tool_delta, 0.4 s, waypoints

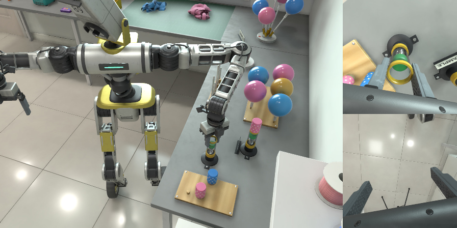R -598 711 744, 0 100 0, 100 0 3, 110. L 168 907 760, 0 100 0, 88 0 47, 40. Base. Camera 1030, 0 70 72, 100 1 0

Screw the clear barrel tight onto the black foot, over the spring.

R500500500 L500500500500500536493 B500500500
